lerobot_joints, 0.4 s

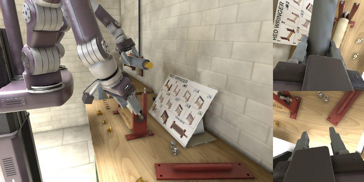R joints 58 26 -2 133 -118 -39 41, 335 -390 276, 49 26 -83, 45 -89 -2, 52. L joints -11 22 -9 122 -122 -26 55, 485 18 367, 38 -45 -81, -92 -14 -36, 52. Torso joints 800. Base. Camera 184 -898 499, 31 90 -30, 95 -32 -1
{"right_j1.pos": 57.5, "right_j2.pos": 25.8, "right_j3.pos": -2.0, "right_j4.pos": 132.5, "right_j5.pos": -117.9, "right_j6.pos": -38.6, "right_j7.pos": 41.3, "right_grip.pos": 56, "left_j1.pos": -11.4, "left_j2.pos": 22.3, "left_j3.pos": -8.8, "left_j4.pos": 122.1, "left_j5.pos": -122.4, "left_j6.pos": -25.8, "left_j7.pos": 55.0, "left_grip.pos": 55, "t1.pos": 800.3, "forward.pos": 0.0, "left.pos": 0.0, "turn_left.pos": 0.0}

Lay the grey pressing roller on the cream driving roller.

{"right_j1.pos": 57.5, "right_j2.pos": 25.8, "right_j3.pos": -1.9, "right_j4.pos": 132.6, "right_j5.pos": -117.8, "right_j6.pos": -38.6, "right_j7.pos": 41.2, "right_grip.pos": 56, "left_j1.pos": -15.9, "left_j2.pos": 23.2, "left_j3.pos": -2.8, "left_j4.pos": 125.9, "left_j5.pos": -103.7, "left_j6.pos": -23.1, "left_j7.pos": 31.9, "left_grip.pos": 42, "t1.pos": 800.6, "forward.pos": 0.0, "left.pos": 0.0, "turn_left.pos": 0.0}
